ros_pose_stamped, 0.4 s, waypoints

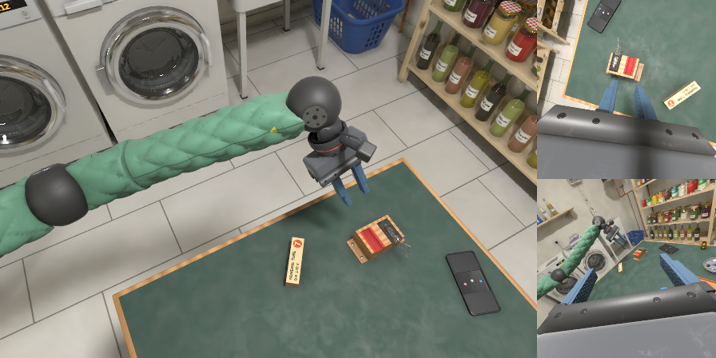R 766 -386 1058, 66 74 -17, 71 -68 -20, 110. L 1074 47 893, 21 -48 -85, -97 2 -25, 30. Camera 729 -186 1521, 30 46 -83, 84 -54 0
right_pose: {position: {x: 0.7662, y: -0.3856, z: 1.0576}, orientation: {x: -0.725, y: -0.239, z: -0.558, w: 0.324}}
right_gripper: {position: 0.1100}
left_pose: {position: {x: 1.0738, y: 0.0467, z: 0.8926}, orientation: {x: 0.650, y: -0.710, z: 0.257, w: 0.086}}
left_gripper: {position: 0.0300}

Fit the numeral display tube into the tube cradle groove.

right_pose: {position: {x: 0.7660, y: -0.3858, z: 1.0575}, orientation: {x: -0.725, y: -0.240, z: -0.559, w: 0.323}}
left_pose: {position: {x: 1.1189, y: -0.0094, z: 0.8355}, orientation: {x: 0.632, y: -0.736, z: 0.232, w: 0.066}}
